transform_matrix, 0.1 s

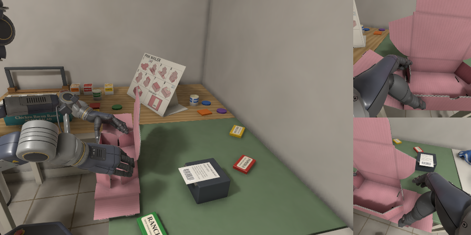R 472 -118 130, -3 53 -85, 100 5 -1, 96, tips 15 -12 123, 21 105 124, 4 106 125, -13 107 121, -28 104 102. L 445 140 63, 36 -62 -69, -91 -38 -13, 96, tips 15 12 123, 24 -106 124, 3 -107 125, -12 -107 122, -28 -104 103. Base. Camera 579 -648 554, 14 88 -45, 99 -14 4
right matrix: -0.041 0.999 -0.034 0.472 0.849 0.052 0.526 -0.118 0.527 -0.007 -0.850 0.130; gripper: 0.096; thumb: 0.015 -0.012 0.123; index: 0.021 0.105 0.124; middle: 0.004 0.106 0.125; ring: -0.013 0.107 0.121; little: -0.028 0.104 0.102
left matrix: 0.180 -0.915 0.361 0.445 -0.683 -0.381 -0.624 0.140 0.708 -0.134 -0.693 0.063; gripper: 0.096; thumb: 0.015 0.012 0.123; index: 0.024 -0.106 0.124; middle: 0.003 -0.107 0.125; ring: -0.012 -0.107 0.122; little: -0.028 -0.104 0.103
base: 0.000 0.000 0.000

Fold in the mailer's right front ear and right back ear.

right matrix: -0.040 0.999 -0.034 0.473 0.849 0.052 0.526 -0.118 0.527 -0.008 -0.850 0.130; thumb: 0.016 -0.012 0.123; index: 0.021 0.106 0.125; ring: -0.013 0.106 0.121; little: -0.028 0.105 0.102
left matrix: 0.186 -0.919 0.347 0.445 -0.672 -0.376 -0.638 0.138 0.717 -0.114 -0.688 0.058; gripper: 0.089; thumb: 0.015 0.007 0.124; index: 0.002 -0.117 0.115; middle: 0.014 -0.074 0.125
